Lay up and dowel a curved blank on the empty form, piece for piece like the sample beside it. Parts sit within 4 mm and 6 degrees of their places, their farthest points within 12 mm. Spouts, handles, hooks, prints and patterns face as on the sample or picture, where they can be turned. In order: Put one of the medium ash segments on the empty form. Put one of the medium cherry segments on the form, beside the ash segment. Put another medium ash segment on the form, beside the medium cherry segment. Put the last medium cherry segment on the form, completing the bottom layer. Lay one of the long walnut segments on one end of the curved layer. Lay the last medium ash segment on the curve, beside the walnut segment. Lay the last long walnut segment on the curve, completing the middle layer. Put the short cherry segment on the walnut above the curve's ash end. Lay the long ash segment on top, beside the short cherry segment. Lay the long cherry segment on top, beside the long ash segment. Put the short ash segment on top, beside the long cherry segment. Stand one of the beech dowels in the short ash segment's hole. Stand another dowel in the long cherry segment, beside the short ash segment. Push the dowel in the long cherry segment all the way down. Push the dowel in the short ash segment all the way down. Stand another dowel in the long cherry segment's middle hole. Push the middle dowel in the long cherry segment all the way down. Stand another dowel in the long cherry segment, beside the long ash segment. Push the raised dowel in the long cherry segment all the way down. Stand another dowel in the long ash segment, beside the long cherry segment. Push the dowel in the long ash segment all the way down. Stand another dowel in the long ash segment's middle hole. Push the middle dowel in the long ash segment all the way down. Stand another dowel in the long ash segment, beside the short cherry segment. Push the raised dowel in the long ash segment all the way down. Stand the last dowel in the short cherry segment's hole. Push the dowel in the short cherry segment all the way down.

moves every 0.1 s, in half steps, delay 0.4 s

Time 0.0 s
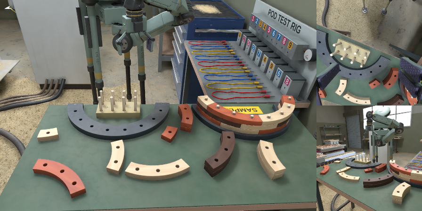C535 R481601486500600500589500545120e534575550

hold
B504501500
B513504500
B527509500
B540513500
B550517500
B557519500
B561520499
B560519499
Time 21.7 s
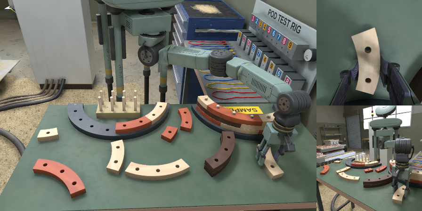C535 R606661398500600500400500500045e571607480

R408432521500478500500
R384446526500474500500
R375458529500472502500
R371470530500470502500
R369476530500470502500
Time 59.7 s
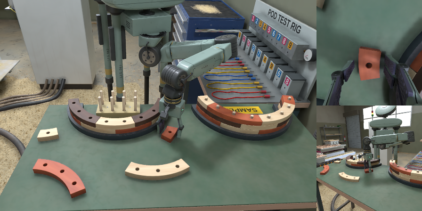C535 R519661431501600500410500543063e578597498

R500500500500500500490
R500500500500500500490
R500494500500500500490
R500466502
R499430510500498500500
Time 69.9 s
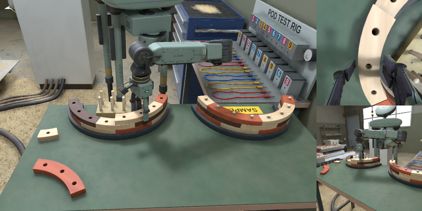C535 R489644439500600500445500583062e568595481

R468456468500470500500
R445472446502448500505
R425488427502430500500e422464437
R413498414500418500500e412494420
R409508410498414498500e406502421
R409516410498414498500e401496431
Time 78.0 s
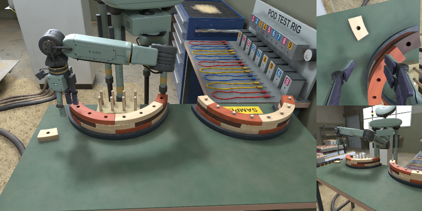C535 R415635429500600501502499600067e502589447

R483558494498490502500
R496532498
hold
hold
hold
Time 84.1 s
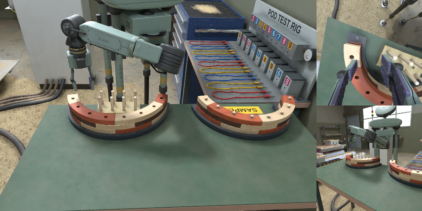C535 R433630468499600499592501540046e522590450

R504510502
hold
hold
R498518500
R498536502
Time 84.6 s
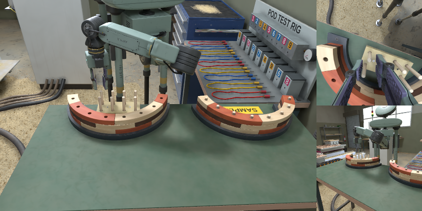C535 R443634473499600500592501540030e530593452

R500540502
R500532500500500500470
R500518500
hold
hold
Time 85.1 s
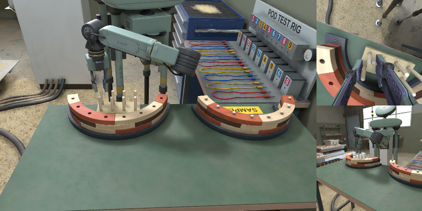C535 R443639473500600500592500540030e530595451

hold
hold
hold
hold
R500496500
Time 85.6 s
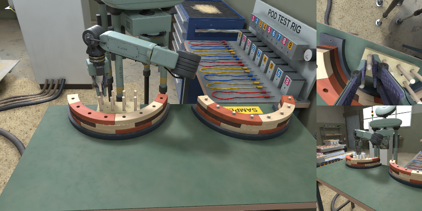C535 R443642473500600500592500540010e530597451

R500470500
R498440498
R481412490
R459400481
R432410468
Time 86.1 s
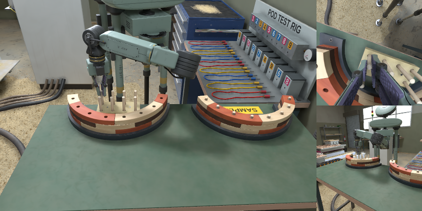C535 R443642473500600500592500540009e530596451

R413428460
R406456457
R415480460
R434504470
R455520479
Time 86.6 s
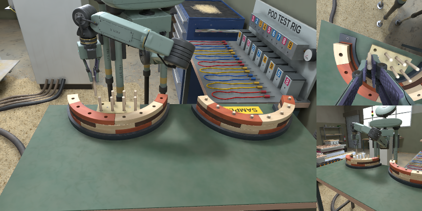C535 R433619468500600501592500540009e516584452

R478518489
hold
R500502500
hold
hold
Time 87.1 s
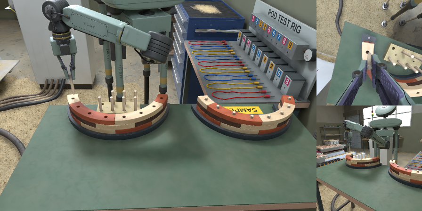C535 R416617460500600500592500540009e502582450

hold
R500516500
R500530500
R500538500
R500536500
R500538500
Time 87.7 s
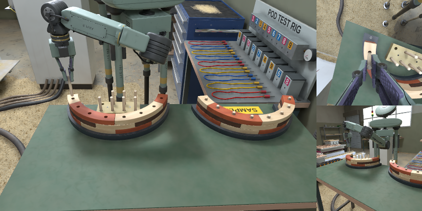C535 R416618460500600500592501540009e502583450

R500538500
R500532500
R500524500500500500513
R500514500
hold
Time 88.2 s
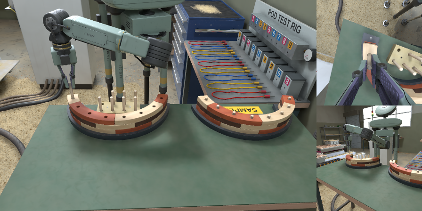C535 R416628460500600500592500540009e503587448

hold
hold
hold
R500476500
R506452499
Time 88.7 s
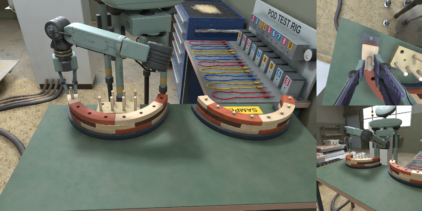C535 R416632460500600500592500540022e504589448

R530444500
R562454498500500500508
R595478501
R609504501
R601534500
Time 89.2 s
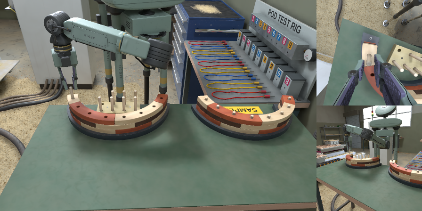C535 R418624460500600500592500540022e505585449

R575556501
R542562501
R518550500e523512505
R504526500
hold
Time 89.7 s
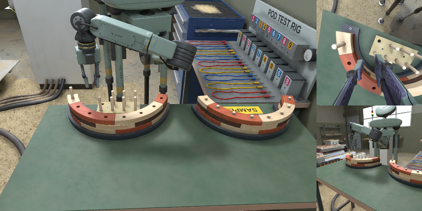C535 R442628460499600500592501540030e529591452

R500502500
hold
R500504500
R500518500
R500534500
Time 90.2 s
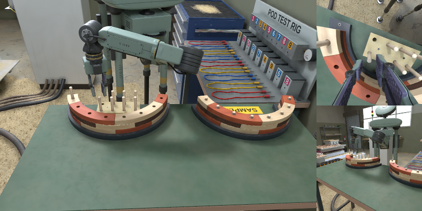C535 R444634460500600500592500540030e532593453

R500538500
R500532500
R500518500
hold
hold
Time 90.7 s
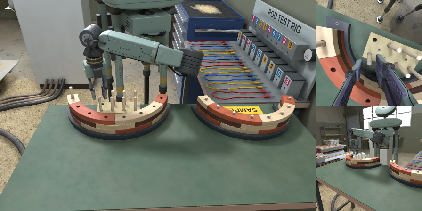C535 R444640460500600500592500540030e533596452

R500500500500500500470
hold
hold
hold
hold
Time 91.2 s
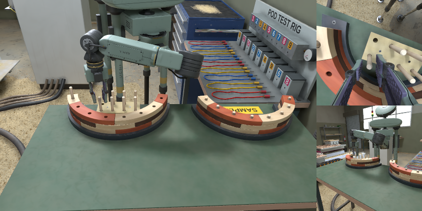C535 R444642460500600500592500540029e533597452

hold
hold
hold
R500494500
R500470500
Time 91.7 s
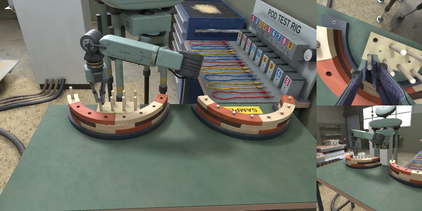C535 R444643460500600500592500540009e533597452

R498442500
R491414495
R480398484
R460404469500500498500
R442420455
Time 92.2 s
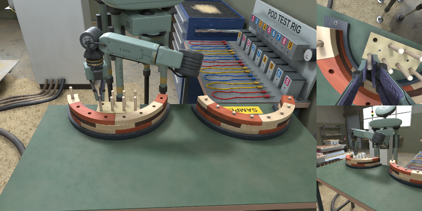C535 R444637460500600500592500540009e533594453

R431452448
R433484448
R451512460
R471524475
R486520488
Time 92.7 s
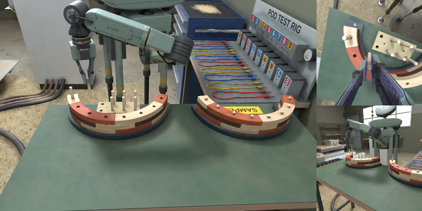C535 R433615452501600501592499540009e518583452

hold
hold
hold
R500516502
R498532502
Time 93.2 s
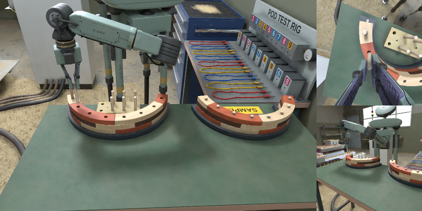C535 R425618446500600500592500540009e511584450

R498540500498500502500
R500536500
R500534500500500500500
R500540500
R500550498
R500550498
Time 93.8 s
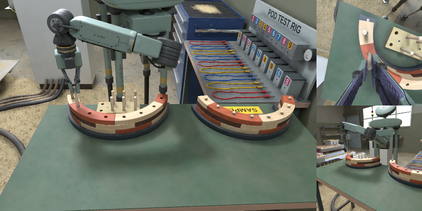C535 R425624446499600499592501540009e513587449

R500552500
R500548500
R500542500
R500536500500500500513
R500530500
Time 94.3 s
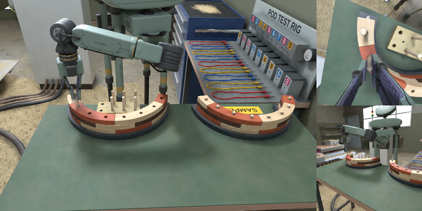C535 R425632446500600499592501540009e514591448

hold
hold
R500498502
hold
hold
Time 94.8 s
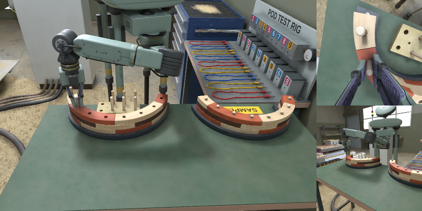C535 R425640446500600499592501540020e514594447

hold
R502450500502500500500
R504410502502500500478
R502424502
R500474502
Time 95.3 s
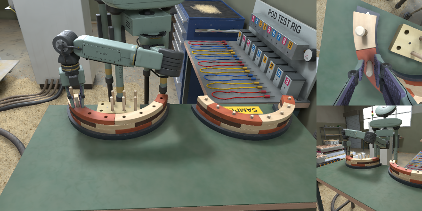C535 R425639446500600499592501540022e515594447

hold
hold
hold
R500502500
R500512500
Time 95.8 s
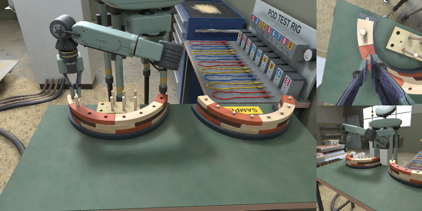C535 R426627446500600500592500540000e513588449

R500522500
R502532498
R502534496
R502542498
R502554498
